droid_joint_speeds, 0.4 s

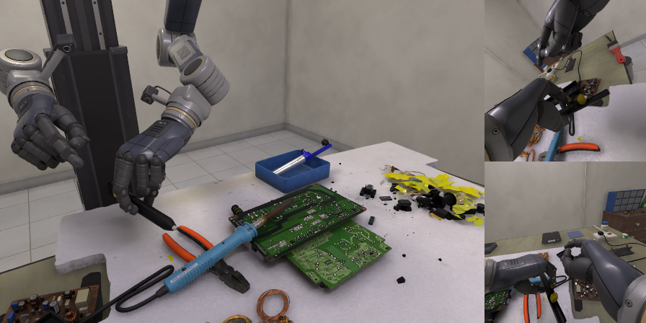R joints -55 -48 -18 118 -85 -60 146, 245 -69 185, 49 52 -70, 84 -49 23, 0, tips 33 78 95, 29 110 121, 5 40 64, -10 38 59, -22 37 55. L joints 4 -29 -18 108 44 -53 -72, 268 -20 109, 11 -28 -95, -45 84 -30, 14, tips 11 -29 124, 23 -58 126, 7 -59 125, -10 -43 56, -22 -42 51. Torso joints 657. Camera 749 -110 372, -79 47 -40, 52 85 -3

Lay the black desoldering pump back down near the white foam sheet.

[0.00, 0.00, 0.00, 0.01, 0.00, 0.00, 0.00, 1.00, 0.000, 0.000, 0.000, 0.000, 0.000, 0.000, 0.000, 0.000, 0.000, 0.000, 0.000, 0.000, 0.000, 0.000, 0.000, -0.01, -0.37, -0.43, 0.13, -1.09, 0.15, 0.33, 1.00, 0.000, 0.000, 0.000, 0.000, 0.000, 0.000, 0.000, 0.000, 0.000, 0.000, 0.000, 0.000, 0.000, 0.000, 0.000, -0.001]
